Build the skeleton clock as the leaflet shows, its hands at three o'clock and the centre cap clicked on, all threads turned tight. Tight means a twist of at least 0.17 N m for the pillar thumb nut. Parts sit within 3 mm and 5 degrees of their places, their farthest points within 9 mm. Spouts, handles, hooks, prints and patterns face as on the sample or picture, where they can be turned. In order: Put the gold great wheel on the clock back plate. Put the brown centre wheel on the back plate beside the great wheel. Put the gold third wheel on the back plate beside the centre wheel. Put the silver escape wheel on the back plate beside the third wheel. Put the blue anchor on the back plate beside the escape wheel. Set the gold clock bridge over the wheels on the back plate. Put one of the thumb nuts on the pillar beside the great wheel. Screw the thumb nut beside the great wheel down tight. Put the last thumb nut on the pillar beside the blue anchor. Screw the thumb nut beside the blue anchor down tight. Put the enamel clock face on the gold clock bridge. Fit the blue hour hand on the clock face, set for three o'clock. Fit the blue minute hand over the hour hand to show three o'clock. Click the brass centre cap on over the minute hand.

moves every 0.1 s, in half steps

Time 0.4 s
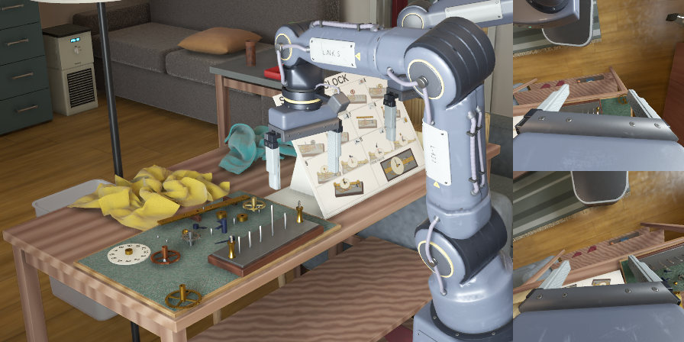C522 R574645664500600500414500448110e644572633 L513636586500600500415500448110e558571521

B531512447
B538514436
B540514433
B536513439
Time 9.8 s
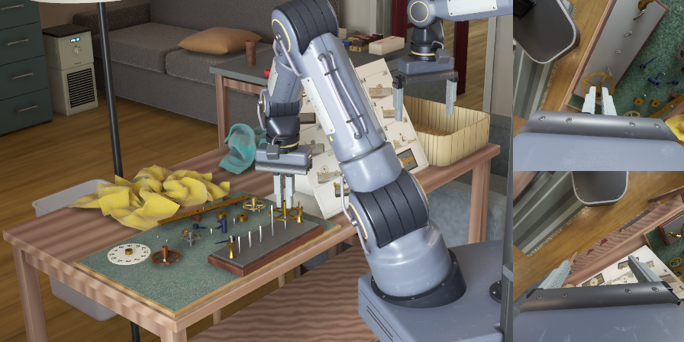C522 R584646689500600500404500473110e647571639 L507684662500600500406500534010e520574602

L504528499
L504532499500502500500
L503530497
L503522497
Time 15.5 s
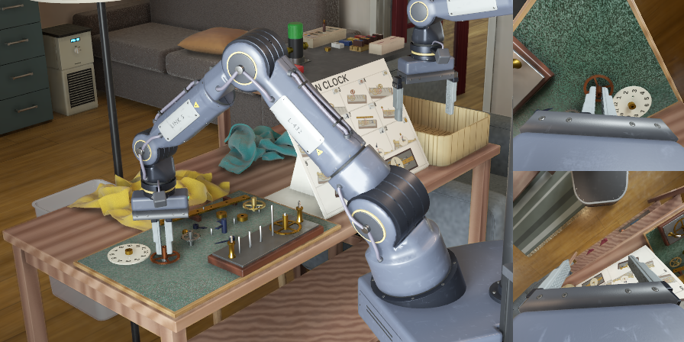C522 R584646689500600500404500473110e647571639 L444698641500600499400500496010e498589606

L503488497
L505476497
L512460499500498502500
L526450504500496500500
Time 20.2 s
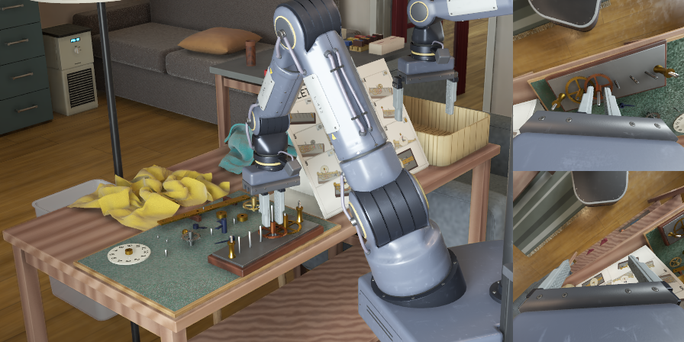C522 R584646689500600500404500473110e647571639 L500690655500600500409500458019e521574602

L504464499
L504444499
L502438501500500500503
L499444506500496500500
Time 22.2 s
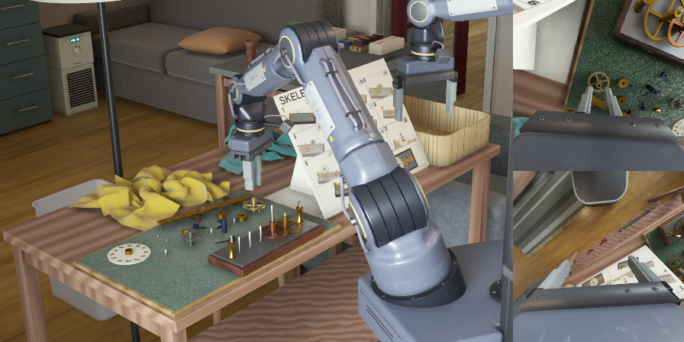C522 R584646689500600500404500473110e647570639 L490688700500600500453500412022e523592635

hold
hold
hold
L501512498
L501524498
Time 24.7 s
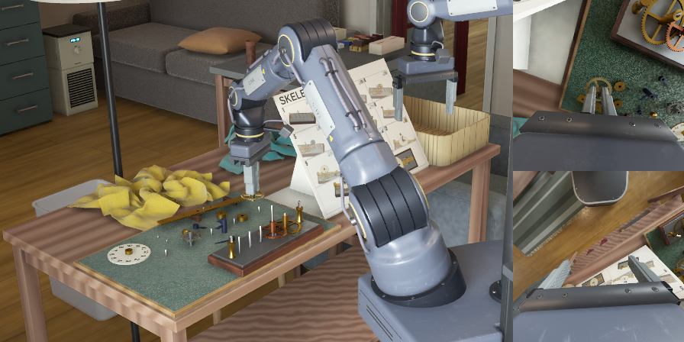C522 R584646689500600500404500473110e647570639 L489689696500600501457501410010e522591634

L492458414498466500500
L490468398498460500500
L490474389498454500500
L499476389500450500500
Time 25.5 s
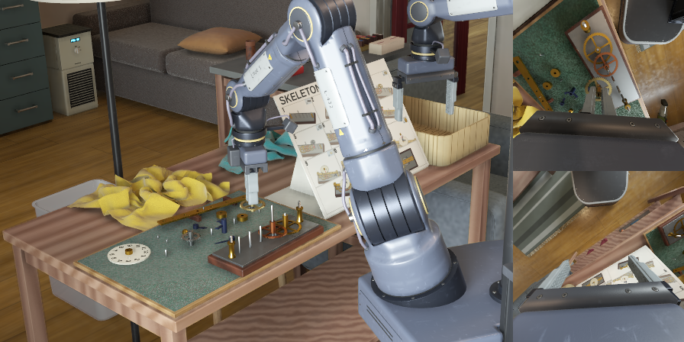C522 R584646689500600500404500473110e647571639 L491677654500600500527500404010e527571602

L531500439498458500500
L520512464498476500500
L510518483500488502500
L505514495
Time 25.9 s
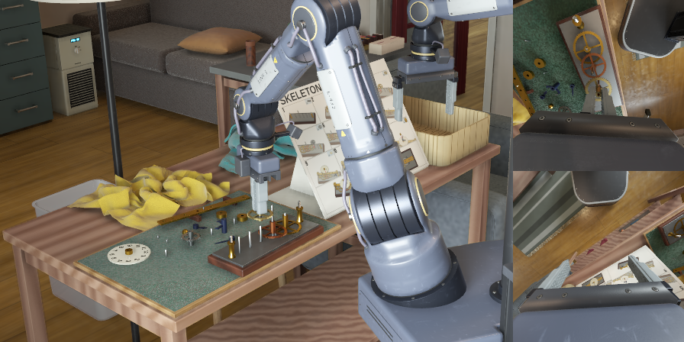C522 R584646689500600500404500473110e647571639 L494680648499600500542500409010e528570596

hold
hold
hold
L503504497
L504510499498502500500
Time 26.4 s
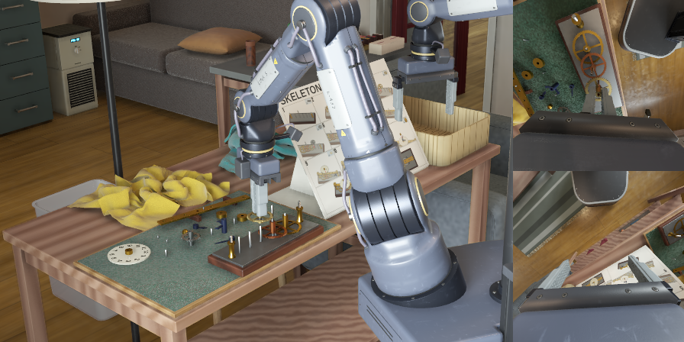C522 R584646689500600500404500473110e647571639 L494681648500600500542500409010e528570596

L504512499
L504510499
L503510497
L503514497
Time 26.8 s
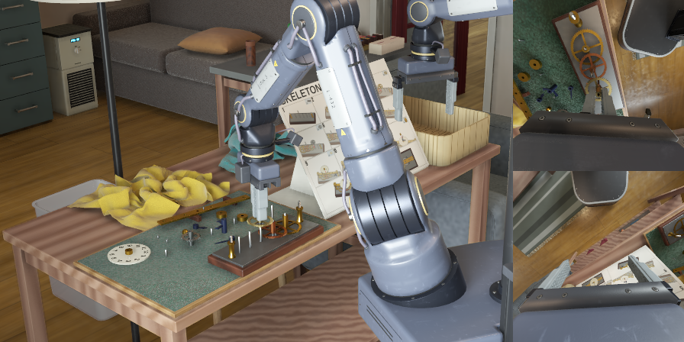C522 R584646689500600500404500473110e647571639 L494684648499600499541499409010e528570599

L503520497
L503528497
L503530497
L503528497
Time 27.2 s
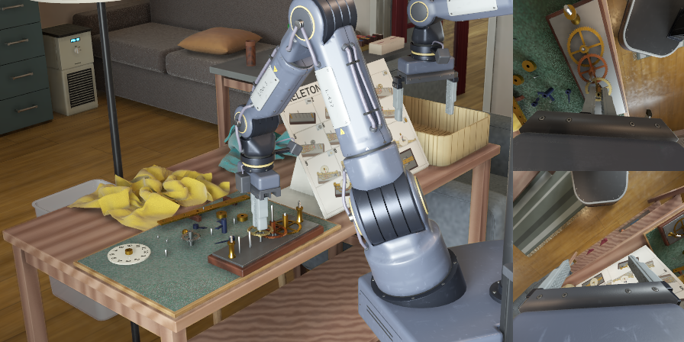C522 R584646689500600500404500473110e647571639 L494689648500600499541499409010e527572603

L503520497
L503514497
hold
hold
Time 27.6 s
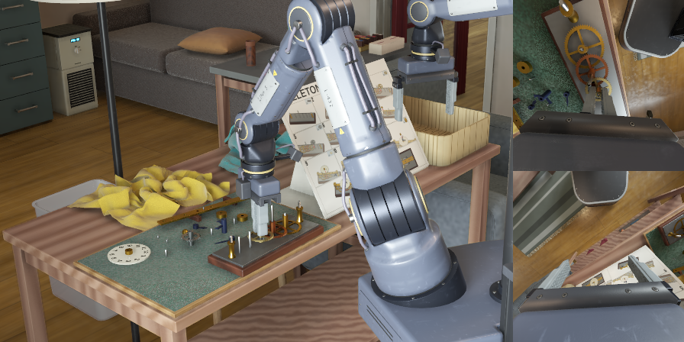C522 R584646689500600500404500473110e647571639 L494692648500600499541500409010e527573606

hold
L504500499500500500510
L504500499500500500509
hold
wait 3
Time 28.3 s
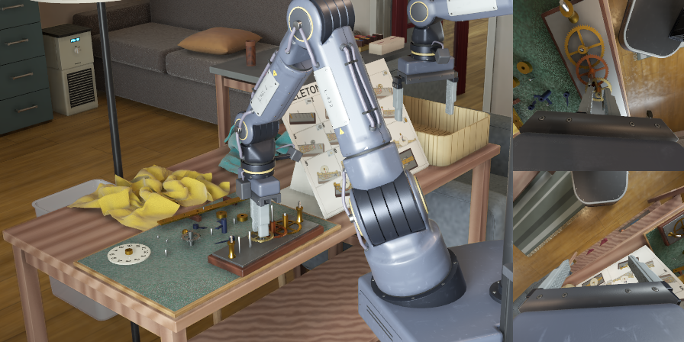C522 R584646689500600500404500473110e647571639 L494692648500600499541499409019e527573606

L503494497
L503484497
L496472499500498500503
L486464503
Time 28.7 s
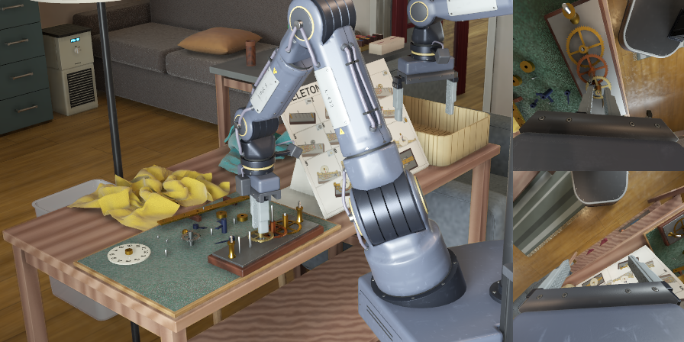C522 R584646689500600500404500473110e647571639 L493689648500600499542499409019e527572604

L465464508500496500500
L438470515500492502500
L418482519500488500500
L408490522500488500500
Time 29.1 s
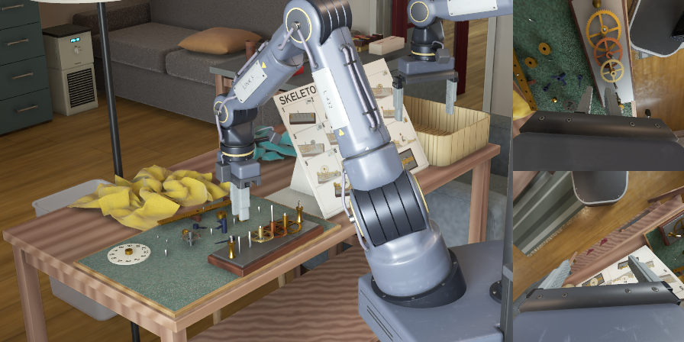C522 R584646689500600500404500473110e647571639 L481683652500600499546499411022e524573606

L408496522500488500500
L408500522500488502500
L418506519502490501500
L434512516502492501500
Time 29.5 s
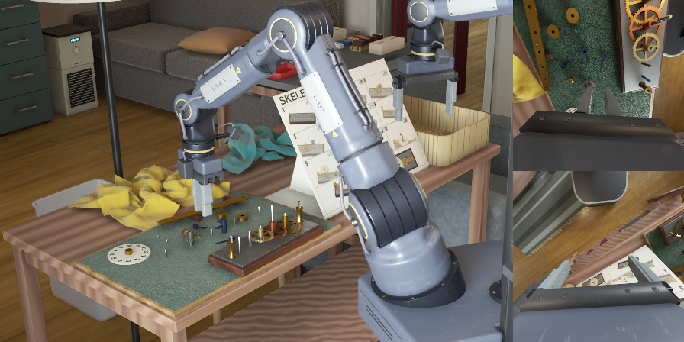C522 R584646689500600500404500473110e647571639 L462683656500600499553499415022e517580615

L457518510500494500500
L482520504
L498516500
hold
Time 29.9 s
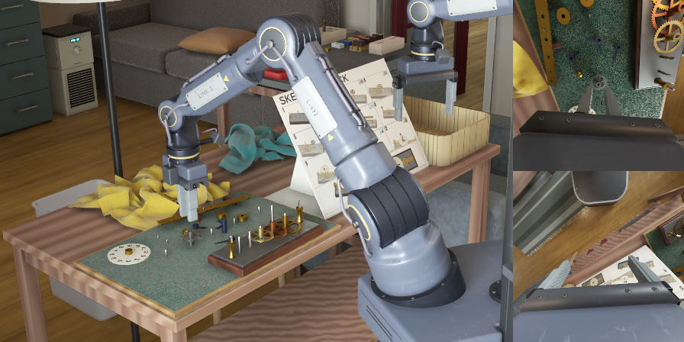C522 R584646689500600500404500473110e647571639 L456687658501600499555499417022e513585619

hold
hold
L504512499500502502500
L504526499
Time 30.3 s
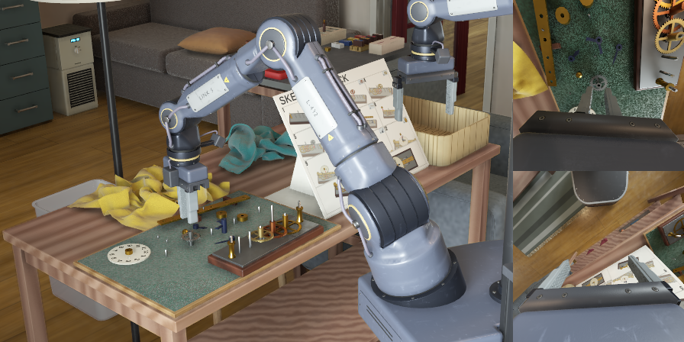C522 R584646689500600500404500473110e647570639 L456688658500600500555500416022e513585619

L503536497500502502500
L503536497500502502500
L503532497
L504526499
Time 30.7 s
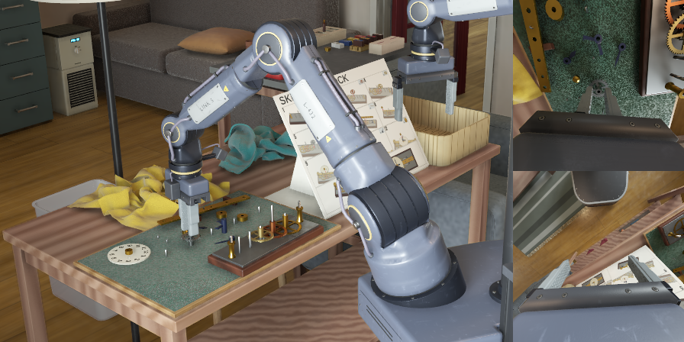C522 R584646689500600500404500473110e647571639 L456695658499600500554500416022e512588622

L504516499
hold
hold
L503498497502500500478
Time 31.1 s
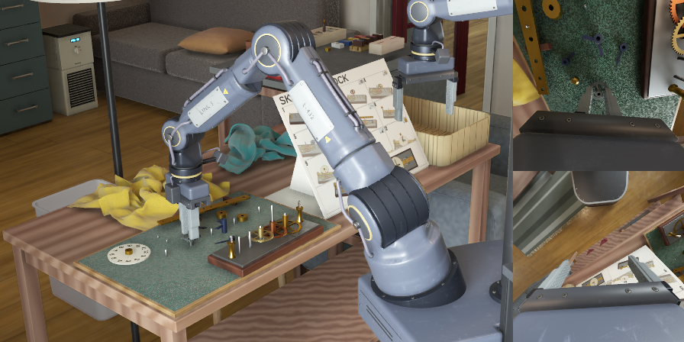C522 R584646689500600500404500473110e647571639 L456697658499600500554500416022e511589623

hold
hold
hold
hold
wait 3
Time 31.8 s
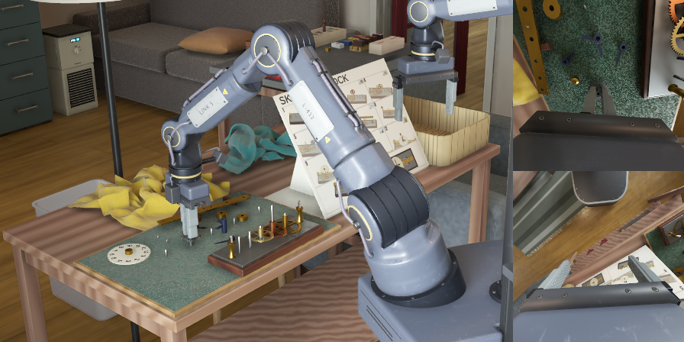C522 R584646689500600500404500473110e647571639 L456697658500600501554501416010e511588622

L503490497
L503478497
L509462496500502502500
L520454491
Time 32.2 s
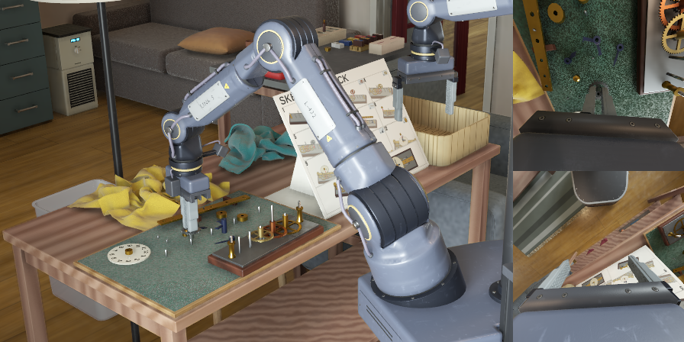C522 R584646689500600500404500473110e647571639 L457692658499600501553501415010e512586620

L544450479498504500500
L566450468498508500500
L581456460498510500500
L586462455500510498500
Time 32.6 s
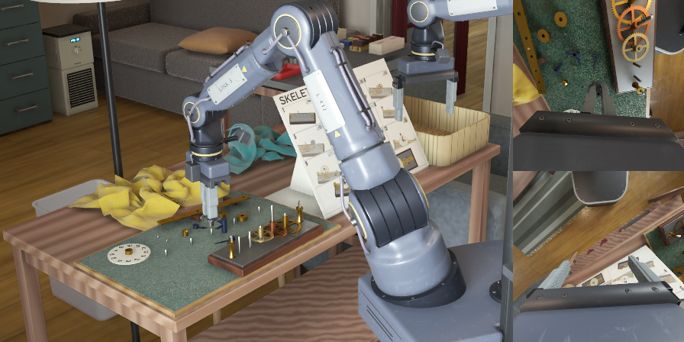C522 R584646689500600500404500473110e647571639 L470682651499600500548501413010e520577610

L590468454498510499500
L586472457498510499500
L574484464498508500500
L557496472500506500500
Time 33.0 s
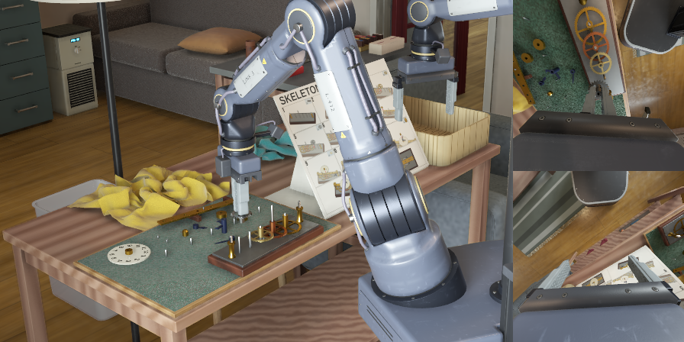C522 R584646689500600500404500473110e647571639 L484678644500600500543500410010e526570594

L533508482
L516514490
hold
L504504499
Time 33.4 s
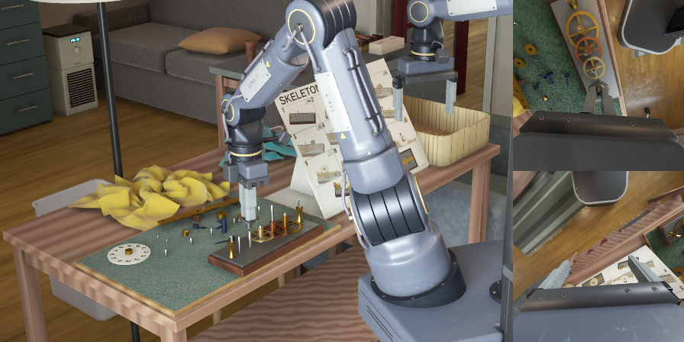C522 R584646689500600500404500473110e647571639 L488680642500600500542500409010e526570592

hold
hold
L503504497
L503508497500498500500
L503510497
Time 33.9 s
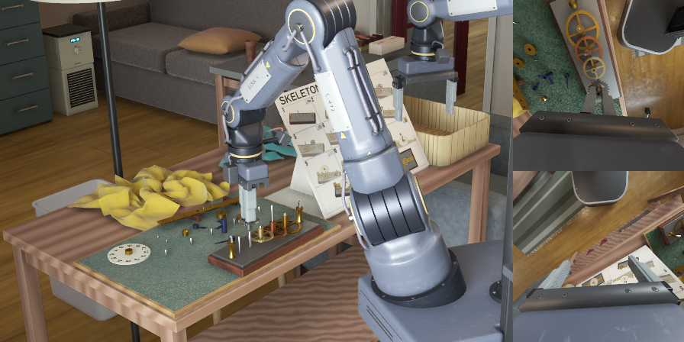C522 R584646689500600500404500473110e647571639 L488681642500600500542500409010e526570593

L504510499
L506510499
L505512497
L503520497
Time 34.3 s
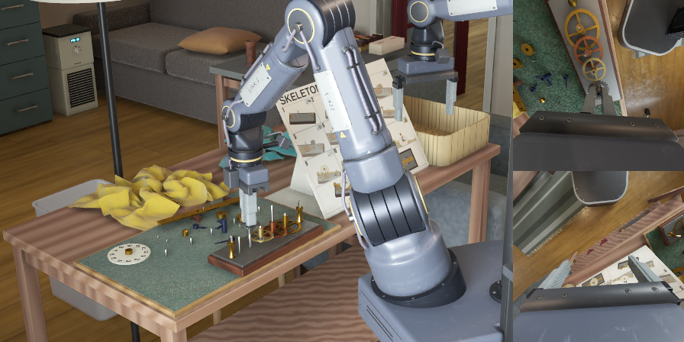C522 R584646689500600500404500473110e647571639 L488684642500600500543500410010e526570595

L503528497
L503530497
L503528497
L504520499
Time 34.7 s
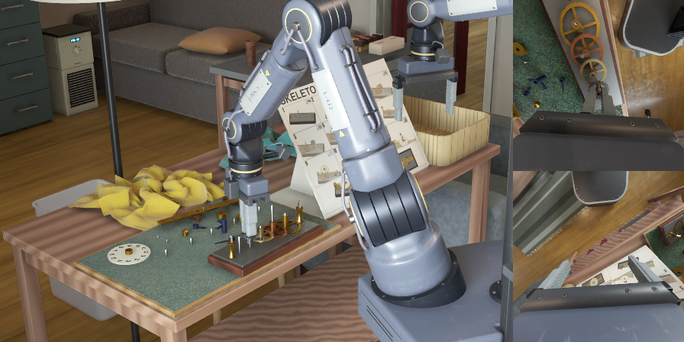C522 R584646689500600500404500473110e647571639 L488689642500600500543500410010e525572601

L504512499
L504504499
hold
hold
L503500497500500500510
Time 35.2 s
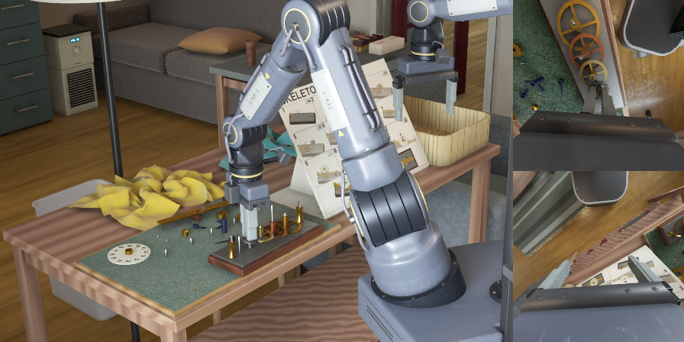C522 R584646689500600500404500473110e647571639 L488691642500600500543500410010e524572602

L503500497500500500509
hold
hold
L504496499
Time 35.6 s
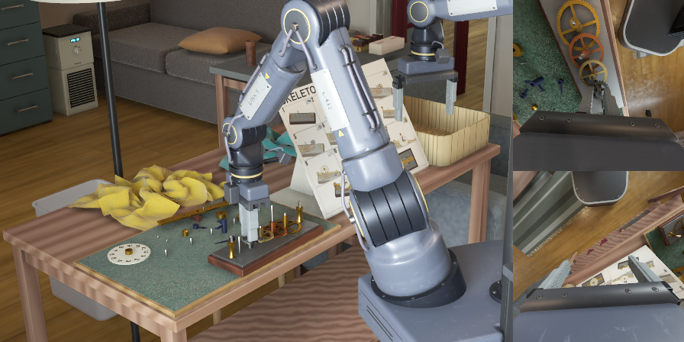C522 R584646689500600500404500473110e647571639 L488691642500600500543500410019e524572602

L504486499
L502474500500502500503
L496466511500508500500
L488464529500516500500
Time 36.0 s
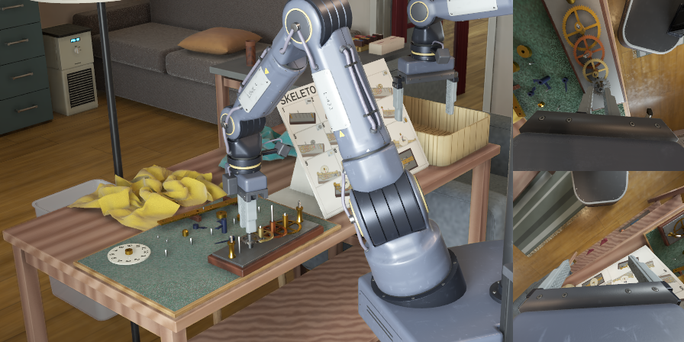C522 R584646689500600500404500473110e647571639 L487686644501600500539500408019e525571599

L474470557500528502500
L463480579500540502500
L456492591500548500500
L458500590500548500500
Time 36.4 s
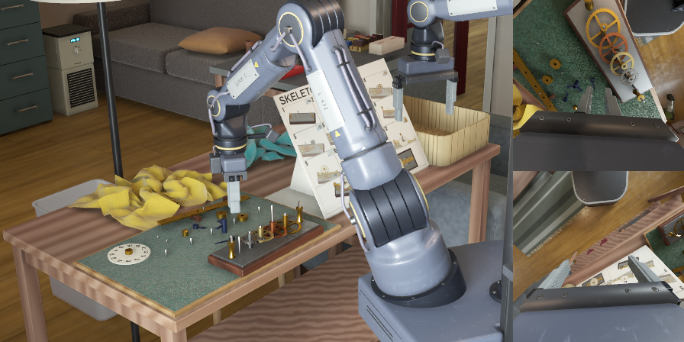C522 R584646689500600500404500473110e647571639 L479682661500600500511500401022e522575608

L463508579500542500500
L473514560500532500500
L484520535502518501500
L495520515502508501500
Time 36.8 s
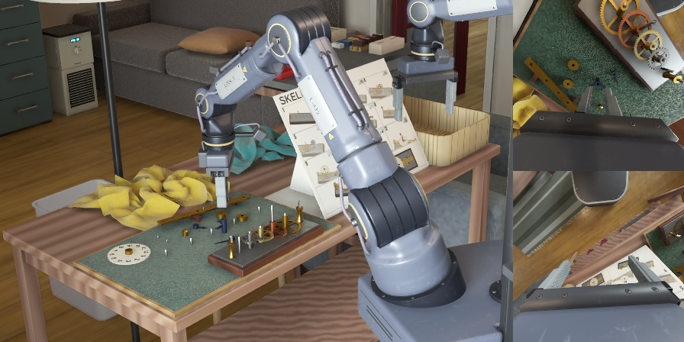C522 R584646689500600500404500473110e647571639 L474686672500600500492500400022e518582619

L502514501
hold
hold
hold
L501512498
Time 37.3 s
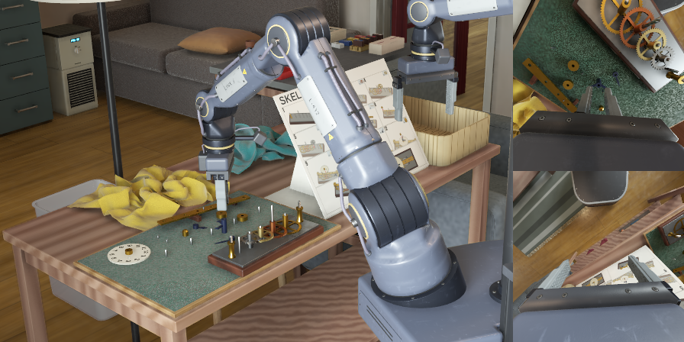C522 R584646689500600500404500473110e647571639 L474687672500600500491500400022e517583620

L501524498500498502500
L503534497
L503536497500498500500
L503534497500498500500
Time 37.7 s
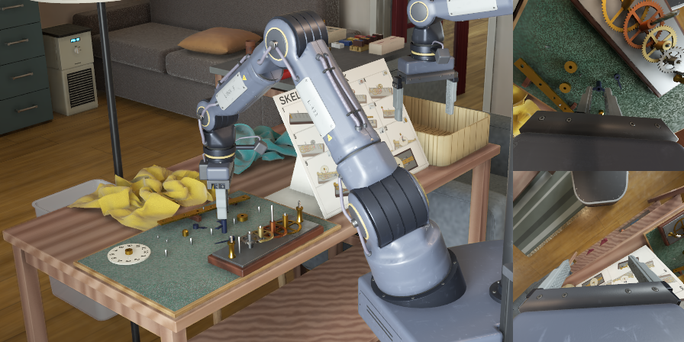C522 R584646689500600500404500473110e647571639 L474693672500600500492500400022e516585623

L503526497
L503516497
hold
hold
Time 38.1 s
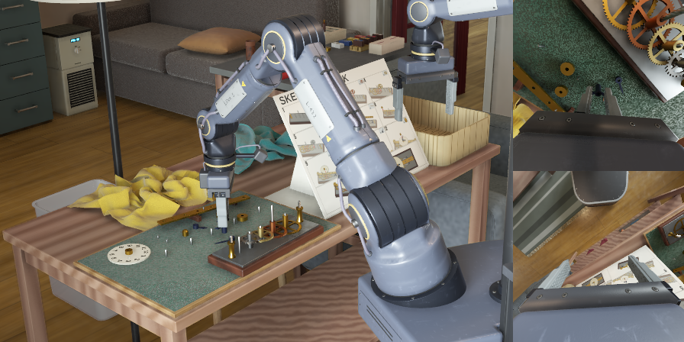C522 R584646689500600500404500473110e647571639 L473697672500600500493500400022e515587624

L504498499500500500478
hold
hold
hold
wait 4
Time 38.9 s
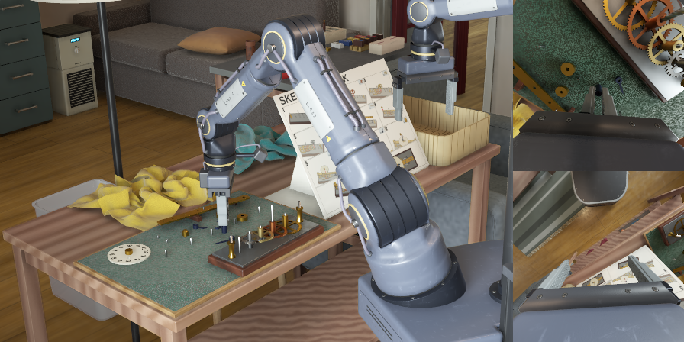C522 R584646689500600500404500473110e647571639 L474697672500600500493500400011e515587624

hold
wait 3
L501488498
L503476497500502502500
L504464493500510502500
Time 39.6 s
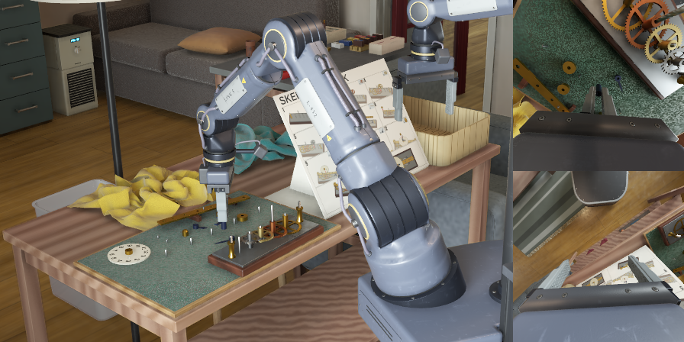C522 R584646689500600500404500473110e647571639 L473694672500600500493500400011e516586623

L507458486500520500500
L509458475500542500500
L512466464498564500500
L515474458498576500500
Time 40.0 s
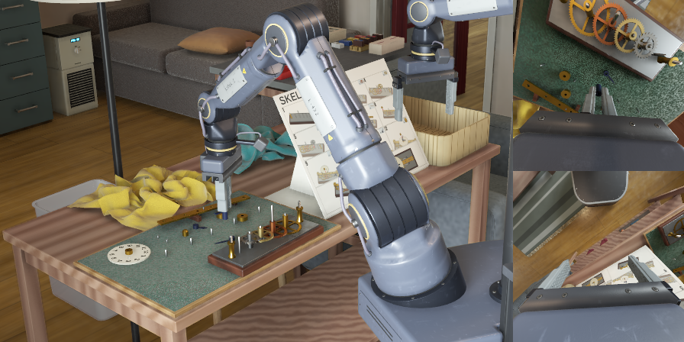C522 R584646689500600500404500473110e647571639 L475686666499600500458500409011e516581615

L514478456498578500500
L516482455500576500500
L516484455500578500500
L515486458500578500500
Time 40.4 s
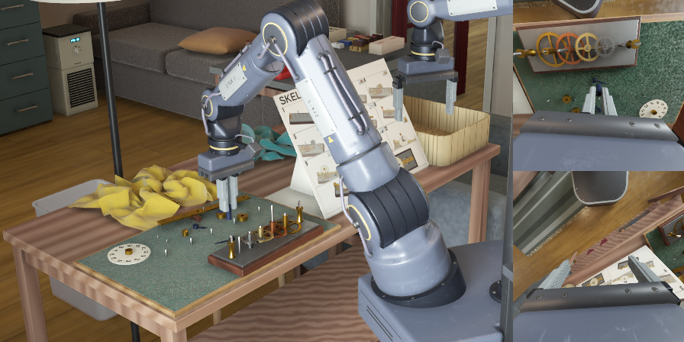C522 R584646689500600500404500473110e647571639 L477682657499600500417500445011e516577604

L515486458498578500500
L514486456498578500500
L514484456498578500500
L515486458500576500500
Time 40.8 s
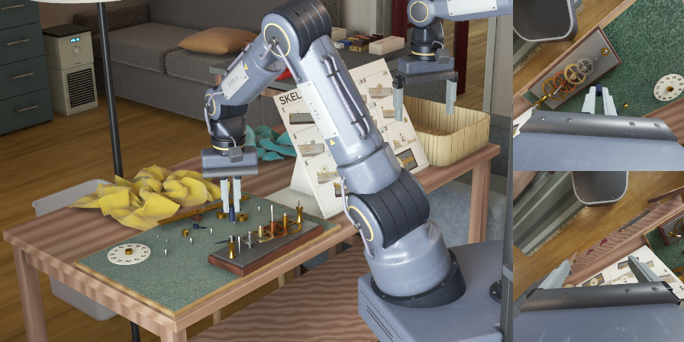C522 R584646689500600500404500473110e647571639 L479679650499600500400499490011e516574594

L517486457500576498500
L514488456498578500500
L514492456498578500500
L516498461500570500500
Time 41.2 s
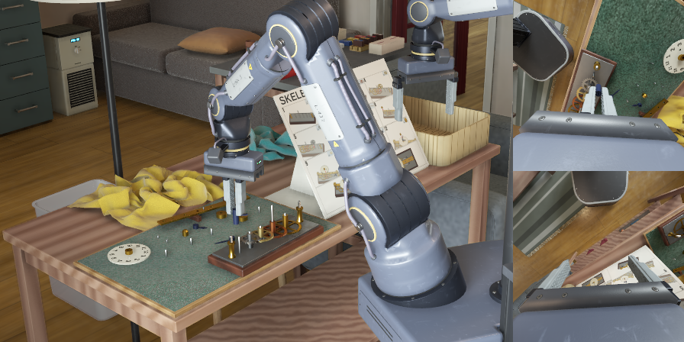C522 R584646689500600500404500473110e647571639 L482677640499600500413500549011e518572585

L513504468500558500500
L508512480500538500500
L504518491500516500500
hold
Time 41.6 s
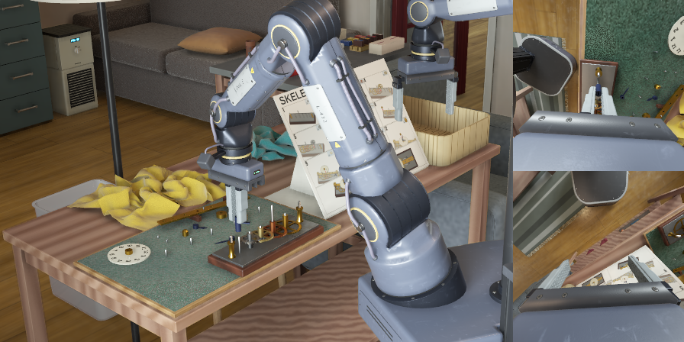C522 R584646689500600500404500473110e647571639 L483680637500600500427500568011e518572583

L503506497
hold
L504500499
L504500499
L504504499
L505510497
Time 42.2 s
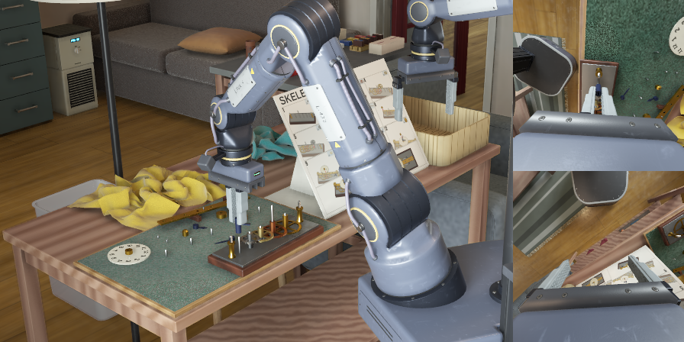C522 R584646689500600500404500473110e647571639 L483680637499600500426500568011e518572583

L505514497
L503512497
L504512499
L504514499
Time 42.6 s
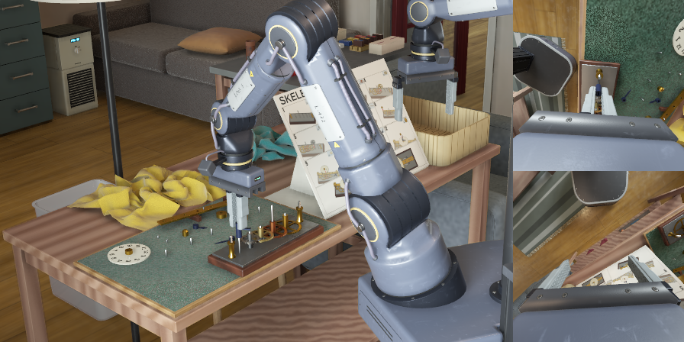C522 R584646689500600500404500473110e647571639 L483683637500600500426500568011e517572584

L503520497
L503528497
L503530497
L504530499
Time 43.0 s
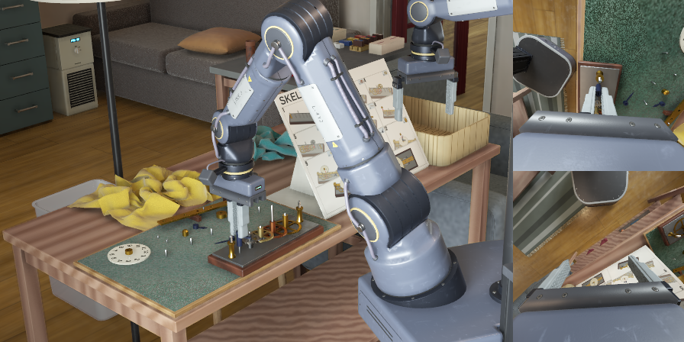C522 R584646689500600500404500473110e647571639 L483688636499600500426499568011e516573587

L504522499500500498500
L503514497
L503506497
hold
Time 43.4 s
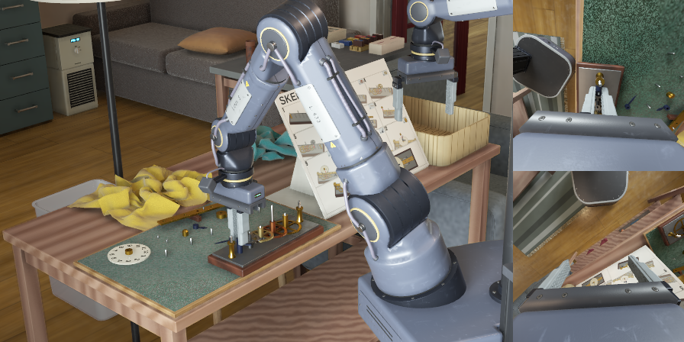C522 R584646689500600500404500473110e647571639 L483691636500600500426500568011e514574589

L504502499
hold
L504500499500500500510
L504500499500500500508
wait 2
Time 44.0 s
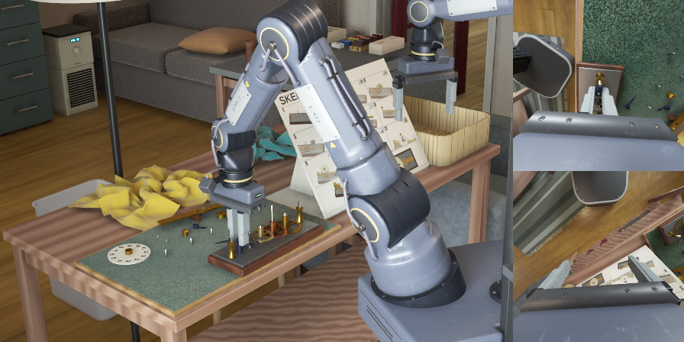C522 R584646689500600500404500473110e647571639 L483691637500600500426500568020e514574590

hold
hold
L501498498
L501490498
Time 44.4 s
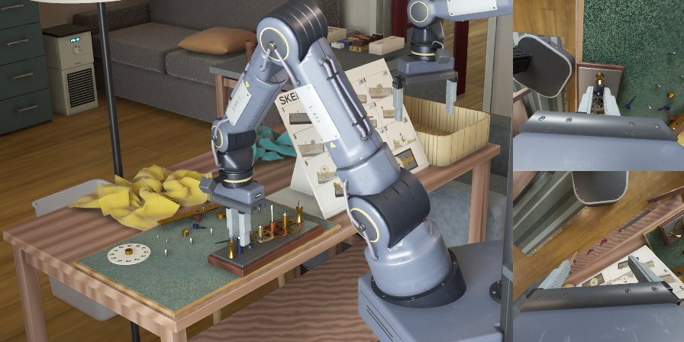C522 R584646689500600500404500473110e647571639 L483691636500600500426500568019e514574590

L502478500500500500511
L499466513500502500500
L492462529500504500500
L484468553498506500500
